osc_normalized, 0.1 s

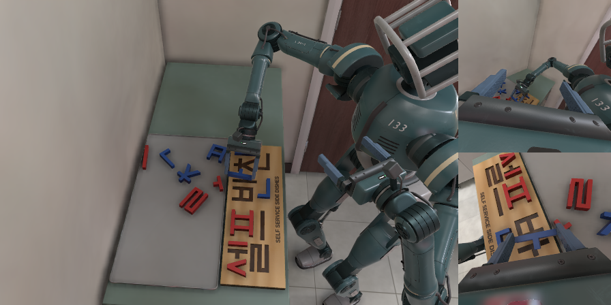R 433 -195 878, 38 52 -76, 80 -60 -1, 83. L 347 124 1290, 5 -100 -7, -100 -5 0, 110. Base. Camera 825 531 1946, -28 -59 -76, -91 41 2

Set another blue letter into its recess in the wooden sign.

[-0.034, -0.007, -0.029, 0.002, 0.005, 0.077, -0.33, 0.000, 0.000, 0.000, 0.000, 0.000, 0.000, -1.00, 0.000, 0.000, 0.000]
